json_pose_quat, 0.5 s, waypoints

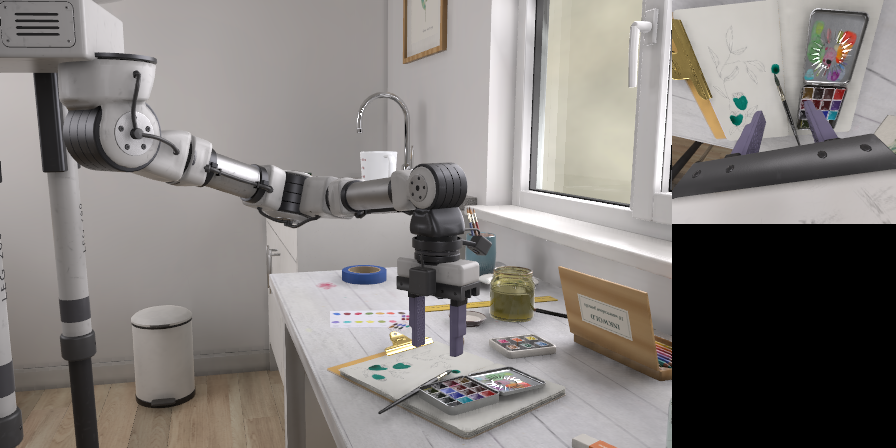R 698 -87 69, 1 -2 -100, 65 -76 2, 55. Base. Camera 482 -921 367, 9 99 -15, 100 -9 -1
{"arm": {"position": [0.698, -0.087, 0.069], "rotation": [0.012, 0.938, 0.346, 0.000], "gripper": 0.055}, "base": [0.000, 0.000, 0.000]}

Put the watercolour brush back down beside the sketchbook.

{"arm": {"position": [0.695, -0.086, 0.096], "rotation": [-0.015, 0.960, 0.239, 0.147], "gripper": 0.110}}
